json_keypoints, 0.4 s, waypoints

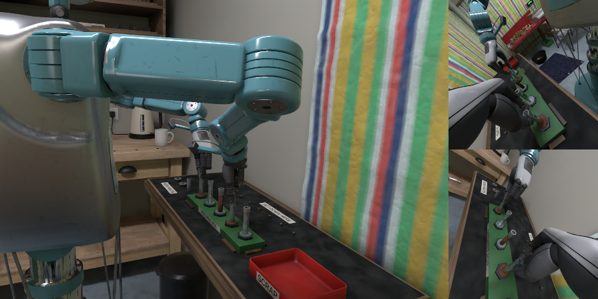R 431 -66 115, 1 -1 -100, 69 73 -1, 3, tips 15 34 124, 15 61 125, 7 44 69. L 432 159 115, 0 0 -100, -1 100 0, 4, tips 14 -33 124, 16 -59 126, 6 -44 68. Base. Camera 37 -815 422, 43 88 -21, 90 -43 4
{"right": {"points": [430.8, -64.7, 235.3, 423.6, -74.8, 115.4, 439.3, -58.1, 115.2], "thumb": [15.4, 34.4, 124.3], "index": [15.5, 60.8, 125.0], "middle": [6.6, 43.9, 69.2]}, "left": {"points": [432.3, 159.0, 234.6, 431.6, 171.1, 114.6, 431.9, 147.5, 114.5], "thumb": [14.5, -33.1, 124.3], "index": [16.3, -59.0, 125.9], "middle": [6.0, -44.2, 68.1]}, "base": [0.0, 0.0, 0.000]}

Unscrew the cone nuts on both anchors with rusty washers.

{"right": {"points": [431.4, -64.7, 235.6, 427.9, -74.9, 115.6, 435.1, -56.3, 115.5], "thumb": [16.4, 43.6, 121.7], "index": [16.6, 51.1, 122.1], "middle": [6.6, 43.9, 65.7]}, "left": {"points": [431.7, 159.0, 234.6, 428.1, 168.1, 114.6, 435.6, 149.6, 114.6], "thumb": [16.3, -44.2, 121.0], "index": [17.3, -48.0, 121.8], "middle": [6.0, -44.3, 64.7]}, "base": [0.0, 0.1, 0.000]}
